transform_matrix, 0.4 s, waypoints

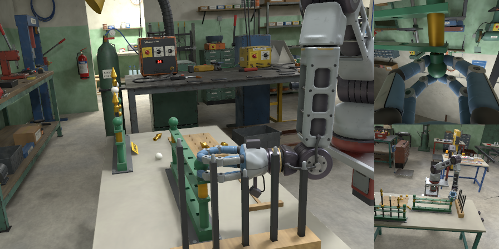R 848 189 205, 96 -26 -1, 26 96 0, 16, tips 19 -15 146, 18 17 146, -18 8 145, -18 -6 144. Base. Camera 1015 917 505, -18 -95 -26, -98 20 -5
matrix: -0.010 0.263 0.965 0.848 0.002 0.965 -0.263 0.189 -1.000 -0.001 -0.011 0.205; gripper: 0.016; thumb: 0.019 -0.015 0.146; index: 0.018 0.017 0.146; middle: -0.018 0.008 0.145; ring: -0.018 -0.006 0.144
base: 0.000 0.000 0.000

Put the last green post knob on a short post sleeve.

matrix: -0.014 0.263 0.965 0.848 0.003 0.965 -0.263 0.189 -1.000 -0.001 -0.015 0.205; gripper: 0.022; thumb: 0.019 -0.019 0.146; index: 0.018 0.021 0.146; middle: -0.018 0.012 0.145; ring: -0.018 -0.010 0.144
